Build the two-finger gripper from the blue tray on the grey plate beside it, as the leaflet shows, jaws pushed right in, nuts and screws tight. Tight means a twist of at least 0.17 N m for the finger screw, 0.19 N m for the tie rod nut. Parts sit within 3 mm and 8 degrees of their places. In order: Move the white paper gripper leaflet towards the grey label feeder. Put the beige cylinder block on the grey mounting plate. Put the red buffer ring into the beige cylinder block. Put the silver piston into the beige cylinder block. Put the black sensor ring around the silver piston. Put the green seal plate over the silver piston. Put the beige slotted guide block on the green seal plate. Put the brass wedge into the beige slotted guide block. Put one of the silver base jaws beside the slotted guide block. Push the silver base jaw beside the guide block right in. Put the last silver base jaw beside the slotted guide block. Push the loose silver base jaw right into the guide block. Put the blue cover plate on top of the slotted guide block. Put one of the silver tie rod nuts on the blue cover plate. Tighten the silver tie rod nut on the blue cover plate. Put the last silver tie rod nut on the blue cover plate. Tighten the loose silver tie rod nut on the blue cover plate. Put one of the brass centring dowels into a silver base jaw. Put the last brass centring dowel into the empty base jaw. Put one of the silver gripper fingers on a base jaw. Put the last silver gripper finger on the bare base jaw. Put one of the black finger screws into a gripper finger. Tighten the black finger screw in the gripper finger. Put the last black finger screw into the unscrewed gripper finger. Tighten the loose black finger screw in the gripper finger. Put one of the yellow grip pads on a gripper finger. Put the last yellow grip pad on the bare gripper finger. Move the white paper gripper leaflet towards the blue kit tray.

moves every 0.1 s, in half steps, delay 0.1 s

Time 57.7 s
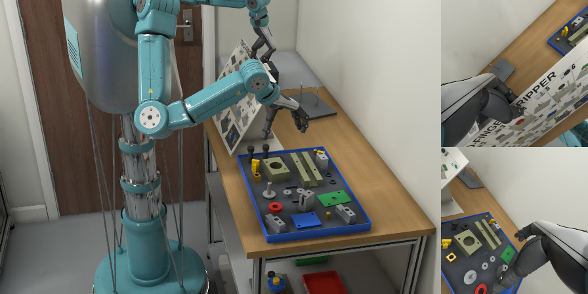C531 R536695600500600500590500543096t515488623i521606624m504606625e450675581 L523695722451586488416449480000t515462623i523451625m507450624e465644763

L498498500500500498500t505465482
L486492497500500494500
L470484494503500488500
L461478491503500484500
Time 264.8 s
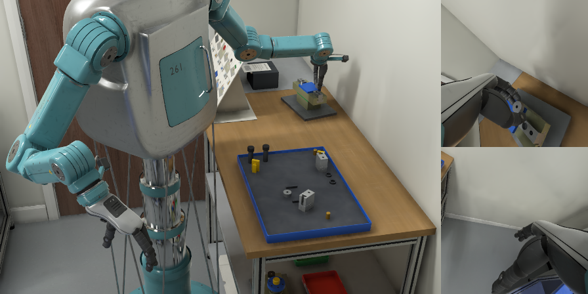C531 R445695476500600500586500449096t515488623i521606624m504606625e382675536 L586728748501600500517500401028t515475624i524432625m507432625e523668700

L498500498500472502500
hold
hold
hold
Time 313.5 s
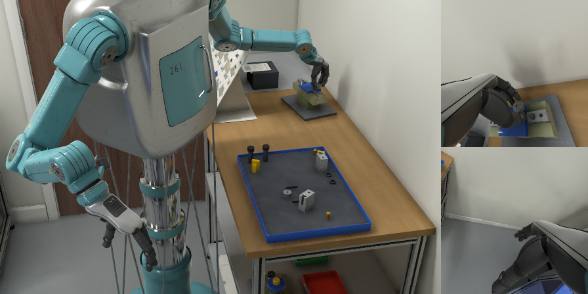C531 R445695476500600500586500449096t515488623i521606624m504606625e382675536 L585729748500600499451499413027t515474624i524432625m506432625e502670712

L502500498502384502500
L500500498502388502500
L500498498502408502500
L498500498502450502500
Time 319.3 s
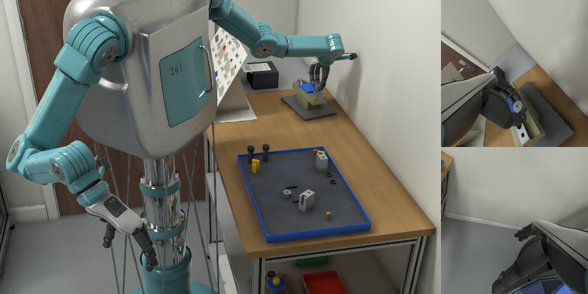C531 R445695476500600500586500449096t515488623i521606624m504606625e382675536 L585729748500600500534500406027t516474624i524432625m507432625e526666699

hold
Le499494506
hold
hold
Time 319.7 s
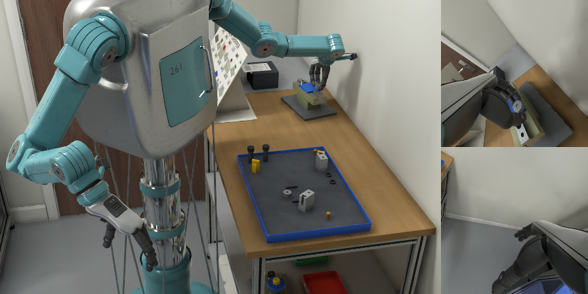C531 R445695476500600500586500449096t515488623i521606624m504606625e382675536 L585729748500600500534500406027t516474624i524432625m507432625e526665700

hold
hold
L500500500500502500500t500498501i499503500m500504500
L500500500500506500500t500497501i499505500m500505500
L500502500500516500500t500496500i500505500m500505500e477510516
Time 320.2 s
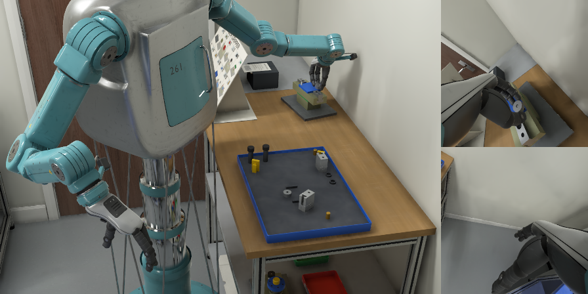C531 R445695476500600500586500449096t515488623i521606624m504606625e382675536 L585729748500600500532500405023t516473625i524434626m507434626e526665700

L500500500500532500500t500499500i500501500m500501500
L500500500498566500500t500491498i499504499m499504498
L500502500498598500500t501481494i498509497m499509496
L498502500498616500500t502476491i498512496m499512495
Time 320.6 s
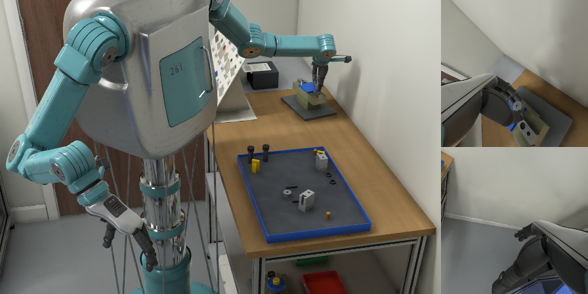C531 R445695476500600500586500449096t515488623i521606624m504606625e382676536 L585729748500600500488500401017t516469624i523436625m506436625e511670708

L498500500500618500500t502475490i499513496m500512495e407476569
L500500500500612498500i498513495m500513494
L500500500498606498500i498513495m500512494
L500500500498592500500t501478491i498512496m500512495
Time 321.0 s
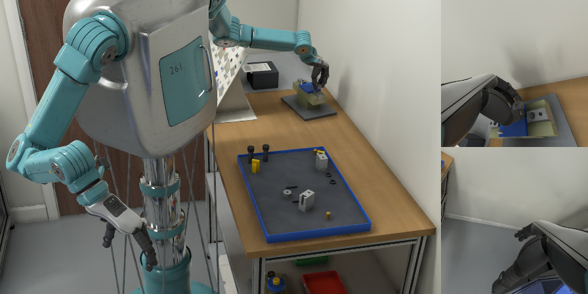C531 R445695476500600500586500449096t515488623i521606624m504606625e382675536 L585730748499600500425500434016t516467624i524437625m506437625e498665719

L500500500498574500500t501479491m500511495
L500500500498562500500t501480492i498511496
L500500500498560500500m499510496
L500498500500560500500t502478491i498511496m499511495
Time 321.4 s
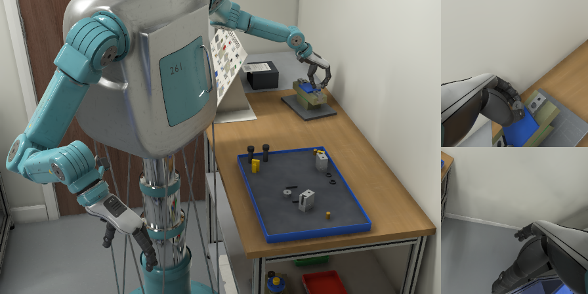C531 R445695476500600500586500449096t515488623i521606624m504606625e382675536 L585730749500600500401500488016t516468623i523437625m506437624e498653728

L500498500500562500500t502476491i498512496
L502500500500564500500t501475490i498513496m500512495
L502498498500560500500t500474489i498514495
L500498498500538498500
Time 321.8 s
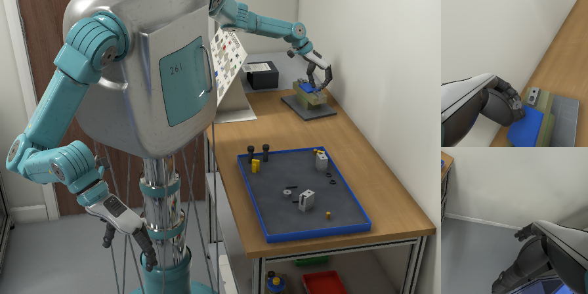C531 R445695476500600500586500449096t515488623i521606624m504606625e382675536 L585730749500600500405500531016t517468623i523436625m505438624e508655723

L500498498500516500500
Lt499475489
hold
Lt499476490m500511495
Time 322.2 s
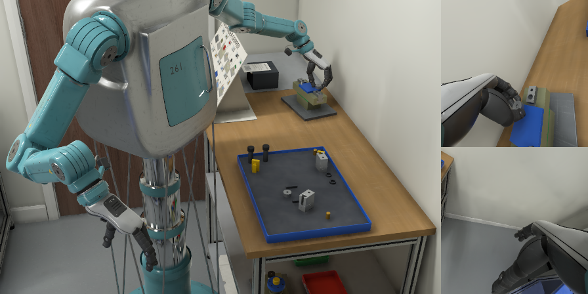C531 R445695476500600500586500449096t515488623i521606624m504606625e382675536 L585730749500600500407500537016t517468623i523437625m505438624e511654722

L500498498500494500500t499487496i499507498m500505498
L500498498500480500500t501500500i500499500m500501500
L500498498500464500500t500501500m500499500
L500500500500448500500t501501500i500498500m500498500
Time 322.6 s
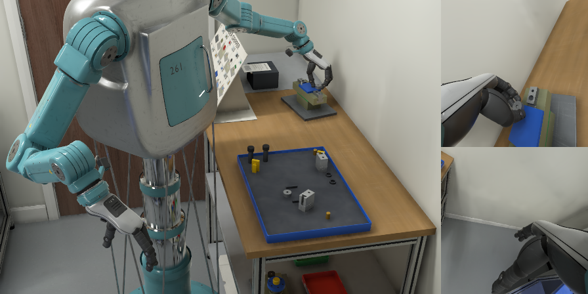C531 R445695476500600500586500449096t515488623i521606624m504606625e382675536 L585729749500600500403500524019t517470624i523436625m505437625e505655724

L498500500500440500500t501501500i500498500m500498500
L499502496500438500500t501501500i500497500m500498500e460498515
L501500496500436500500m500498500e469524494
L500500498500434500500i500499500
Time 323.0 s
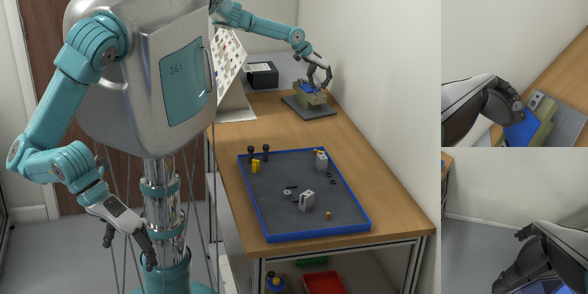C531 R445696476500600500586500449096t515488623i521606624m504606625e382675536 L585730748499600500401499486023t517471624i523433625m505434625e498653728

L500500500500432498500i500501500m500500499
L502500502500426498500
L502500502500408500500
L502500500500390500500i500501500
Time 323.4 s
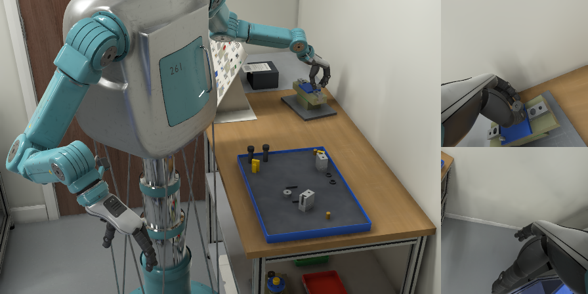C531 R445695476500600500586500449096t515488623i521606624m504606625e382675536 L585730748500600499421499438023t517472624i523433625m505433624e495662722

L502500500502380500500t499502500i500499500m500500501
L502500500502380502500m501499501
L502500498502390502500t498502501
L500500498502402502500
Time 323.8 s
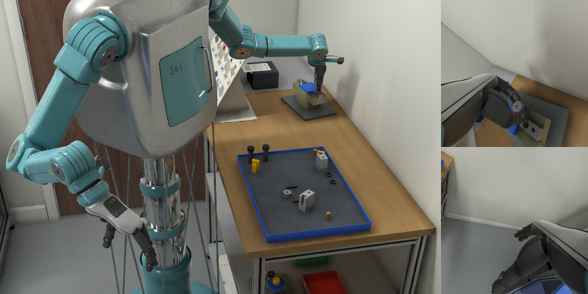C531 R445695476500600500586500449096t515488623i521606624m504606625e382675536 L585730748501600499494499400026t517473624i523433625m506433625e510670708

L500498500502426502500t499501500m500499500
L498498500500462502500
L498500500500490502500
L498500500
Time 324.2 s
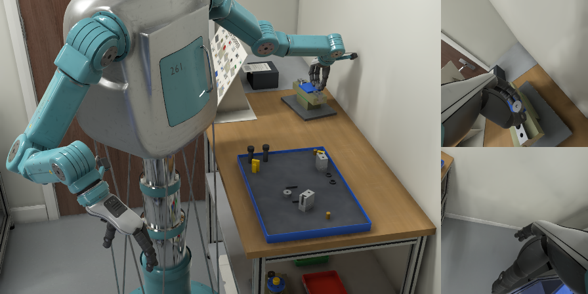C531 R445695476500600500586500449096t515488623i521606624m504606625e382675536 L585729748500600500536499407027t516474624i523432625m506432625e527665699

hold
Lt500498500i501501500m500502500
L500500500500504500500t500496500i501503500m500504500
L498500500500508500500m500504500
L498500500500516500500t499496500i500503500m500504500
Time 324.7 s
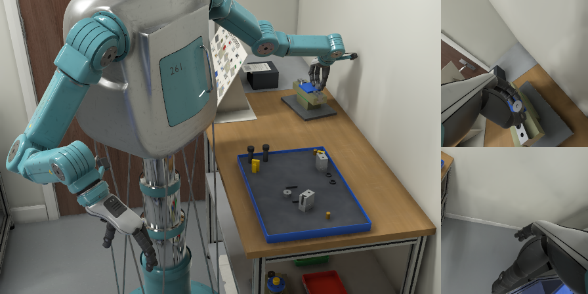C531 R445695476500600500586500449096t515488623i521606624m504606625e382675536 L585729748500600500535500406024t516473624i524434625m506434625e527665699

L500500500500530500500t499499500i500501500m500501500
L500502500500566500500t500492497i499504499m500504498
L500502500500598500500t502478492i498510497m500510495e395524559
L498500500500616500500t504466485i497517494m500516492
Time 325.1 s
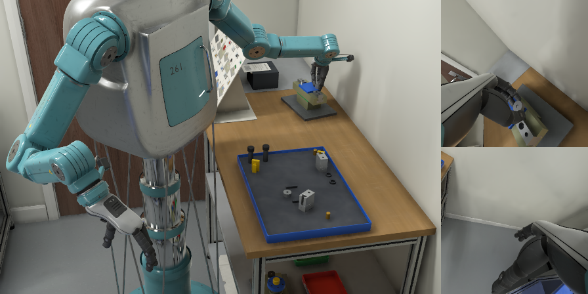C531 R445695476500600500586500449096t515488623i521606624m504606625e382675536 L585729748500600500510500400019t516470624i524435625m506436625e517669703

L500498500498618500500
L502498500498616500500t500468485i497519493m499516493
L502498498498612500500t498472487i498518494m499514494e454440568
L502498498498596498500t496478491i498514495m500510496
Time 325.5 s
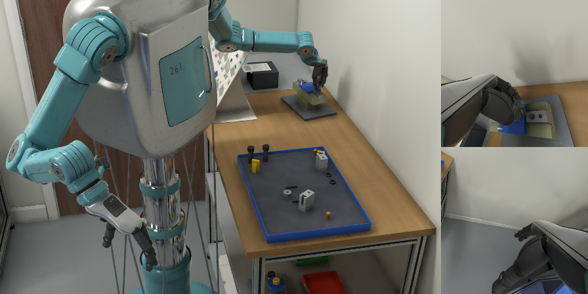C531 R445695476500600500586500449096t515488623i521606624m504606625e382675536 L584730748499600500425499434014t520466623i523435625m505439624e496663721

L502498498498578498500t494482493i498513496m501508497
L503498496498568500500t493481493i498513496
L503498496500564500500t493479492i499515495m501509496
L502498498500564500500t492479492
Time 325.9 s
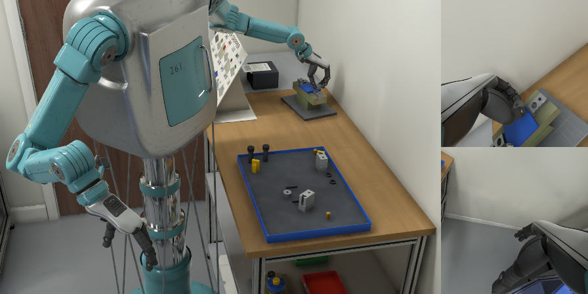C531 R445695476500600500586500449096t515488623i521606624m504606625e382675536 L585730749499600500401499484015t521467623i523435625m505439624e498654727

L500498498500564500500t491480492i498513496m501508497
L503498496498564500500t489481493i497512497
L501498494498554500500t488482493i498511497m501507497
L501498494500530500500t487483493m501506497
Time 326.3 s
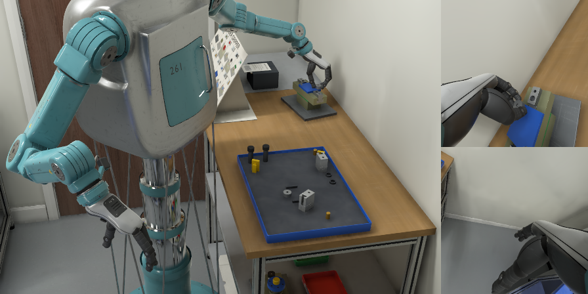C531 R445695476500600500586500449096t515488623i521606624m504606625e382675536 L585729749500600500404500528014t522467624i524437625m506439625e508655723

L500498500500512500500t487484494i499507498
Lt487485494i499505498m500506497
Lm500507497
L500500500502500500500t493489497i499504499m500506498
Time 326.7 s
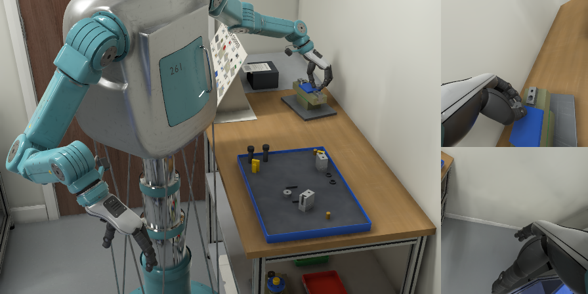C531 R445695476500600500586500449096t515488623i521606624m504606625e382675536 L585729748500600500407500536015t522467624i524438625m506437625e510655722

L500500500502490500500t496496499i500502500m501502499
L500500502500478502500t501500500i500500501m501500500
L500500502500460502500t500501500i500499500m500499500
L500500500500446500500t499502500i500499500m500498500
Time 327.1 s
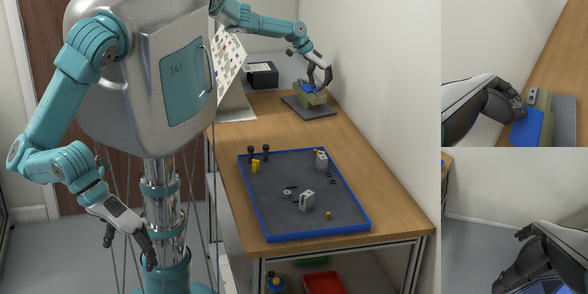C531 R445695476500600500586500449096t515488623i521606624m504606625e382675536 L585729748500600500404500528016t523468624i524437625m506437625e507655724

L498502498500438500500t499502500i500498500m500497500e453488521
L499502496500436500500t499503500i500497500m500497500e462508505
L498500498500434500500i500497499e470530488
L500498500500432498500t500501500
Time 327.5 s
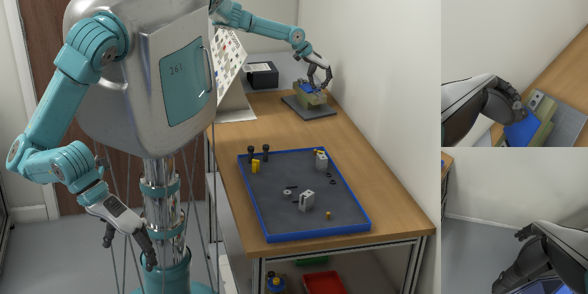C531 R445695476500600500586500449096t515488623i521606624m504606625e382675536 L585730748499600500402499480023t522472624i524434625m506433625e496657726

L502500500500422498500i500500499
L502500500500408500500
L502498500502428498500t499500500i500500501
L502498500502466498500i500500501
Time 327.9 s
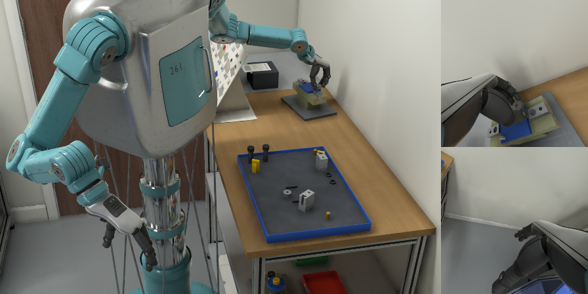C531 R445695476500600500586500449096t515488623i521606624m504606625e382675536 L585729748500600499429499430024t522472624i524433624m506433625e497667718

Lt497501500i500499501
L498502502t495502500m500499500
hold
Lt497502500
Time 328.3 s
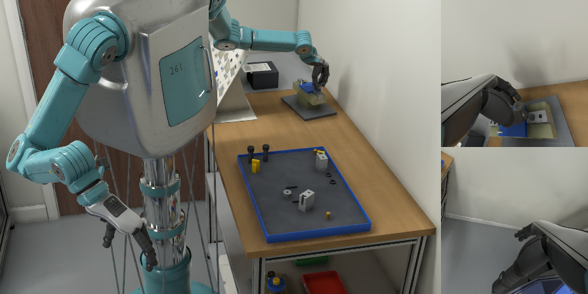C531 R445695476500600500586500449096t515488623i521606624m504606625e382675536 L585729748501600500435500424026t518473624i524432626m506432625e498667717

Lt498500500i500502500m501501500
Lt498494500i500506500m501506500
Lt499491500m500510500
Lt500496500i499506500m500505500
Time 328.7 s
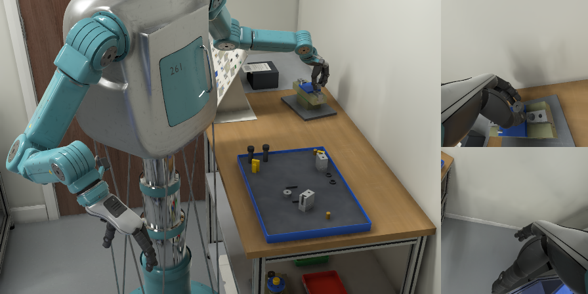C531 R445695476500600500586500449096t515488623i521606624m504606625e382675536 L585729748500600500434500425024t515473624i524435626m507434625e498667717

Li499503499m500501499
Lt502484495i498509497m499508496
Lt503471488i497515494m499515493
Lt503470487i497516494m499515493
Lt502476490i498513495m500512494
L500500500500514502500t502477491
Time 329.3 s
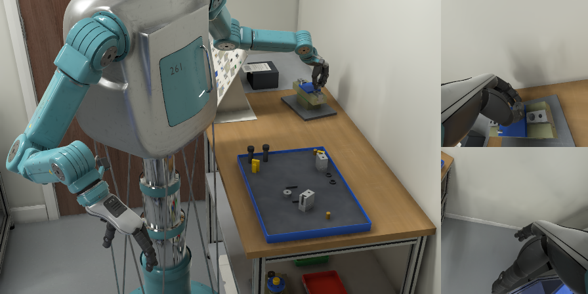C531 R445695476500600500586500449096t515488623i521606624m504606625e382675536 L585729748500600500434500425016t515468624i523438625m506437625e498667717

L500500502500532502500
L500500500500546500500t502474489i497515495m499513494
L500500500500554500500t501470487i497517494m499515494
L500500500498556500500t501467485i497519493m499516493
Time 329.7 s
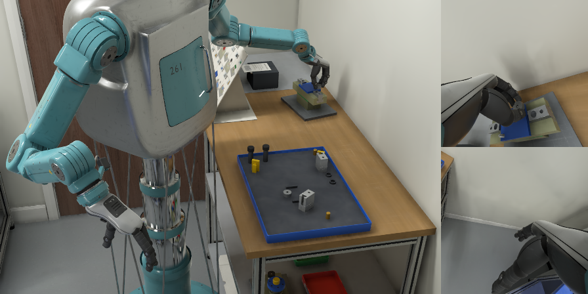C531 R445695476500600500586500449096t515488623i521606624m504606625e382675536 L585729748500600500421500439016t518468624i524437625m506437624e496664720

L500500498498556500500t499467484i497520492
L500500498500556500500t497468484
L500500500500556502500t495469485
L500498502500540500500
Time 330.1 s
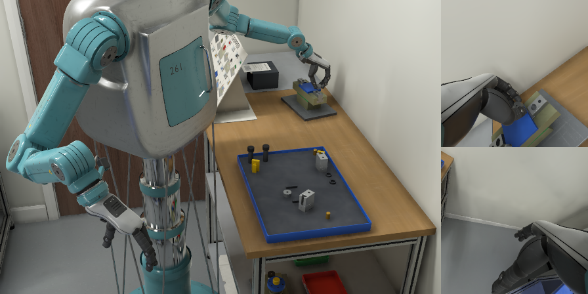C531 R445695476500600500586500449096t515488623i521606624m504606625e382675536 L585730748499600500402500480012t523465623i523438625m504439624e497655727

Lt492470485
Lt490470486
L500498500500502500500
Lt488471485
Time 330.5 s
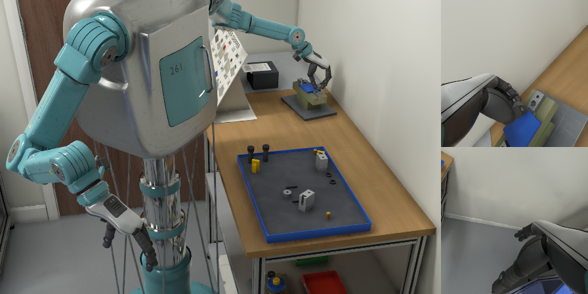C531 R445695476500600500586500449096t515488623i521606624m504606625e382675536 L585730748500600500400500492011t524465623i523438625m504439624e498655727

hold
Lt494480492i498512496m501510495
L500498500500494500500t497495499i500503499m501502499
L500498500500484500500t500501500i500499500m500499500
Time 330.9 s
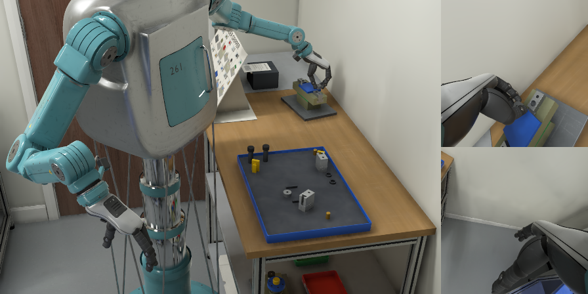C531 R445695476500600500586500449096t515488623i521606624m504606625e382675536 L585729748500600500400500491012t525466623i524437625m504439625e498655727

L500500500500468502500t500501500i500499500m500498500
L498502498498452502500t499501500i500499500m500498500
L498500498500438500500t499501500i500498500m500498500
L500500500500430500500t497505500i500496500m500495500
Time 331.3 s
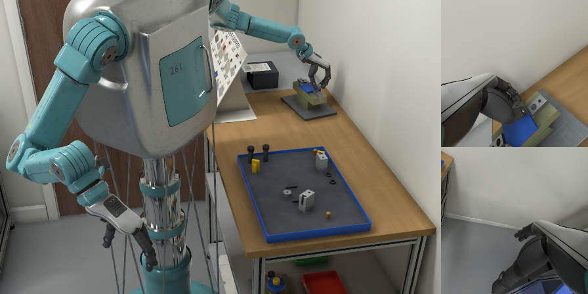C531 R445695476500600500586500449096t515488623i521606624m504606625e382675536 L585729748499600500409499460018t525468623i524435626m504435625e496657726

L502500500500426498500t494506501i500496500m501495500
L502498500502434498500t493505501m502496500
L500498500502460500500t494503501i500499500m502499501
Lm501501500
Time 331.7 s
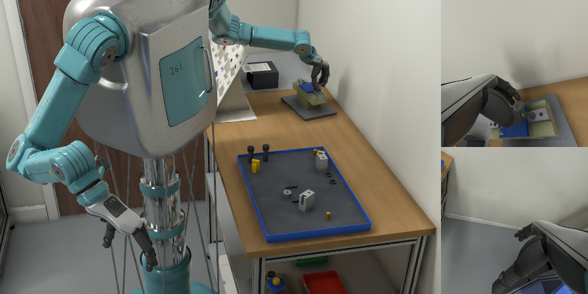C531 R445695476500600500586500449096t515488623i521606624m504606625e382675536 L585729748500600500434500425028t517474624i524431626m506431625e498665719

Lt498501500i500501500
L500500500
Lt499499500i500502500
Lt499495500i500506500m501506500
Lm501510500
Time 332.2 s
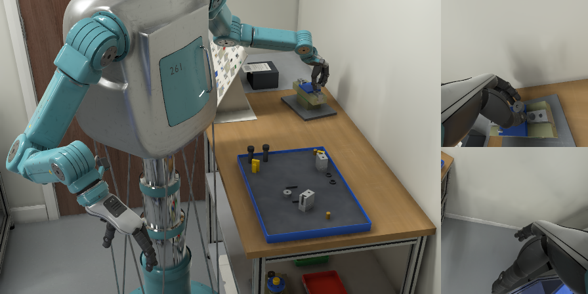C531 R445695476500600500586500449096t515488623i521606624m504606625e382675536 L585729748499600500435500424027t515474624i524433626m506432625e498665719

Lt500495500i500506500m500505500
Lt500496500i500501500m500499500
Lt501490497i499506498m499505497
Lt502478492i498512496m499512495
Lt503475490i497515495m499515494
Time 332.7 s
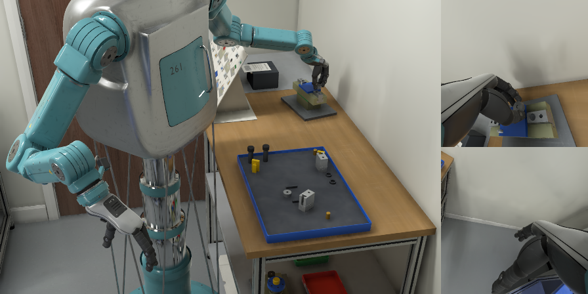C531 R445695476500600500586500449096t515488623i521606624m504606625e382675536 L585729748499600500435500424017t515469624i524437626m506436625e498665719

hold
L500500500500514500500t503475490i497515494m500514494
L502500500500534500500
L502500500500548500500t502475490i498515495
